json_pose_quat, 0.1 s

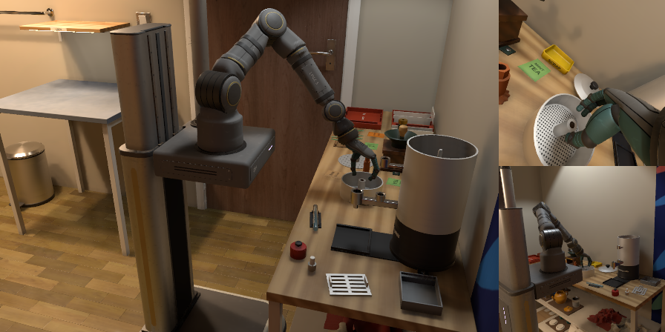R 457 174 75, 0 0 -100, 97 -25 0, 40, tips 12 13 105, 20 66 105, 5 66 106. Base. Camera 500 -1077 661, -28 86 -42, 95 31 -1
{"arm": {"position": [0.457, 0.174, 0.075], "rotation": [0.001, 0.791, 0.612, -0.001], "gripper": 0.040, "thumb": [0.012, 0.013, 0.105], "index": [0.020, 0.066, 0.105], "middle": [0.005, 0.066, 0.106]}, "base": [0.000, 0.000, 0.000]}

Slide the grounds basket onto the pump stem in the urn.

{"arm": {"position": [0.457, 0.173, 0.066]}}
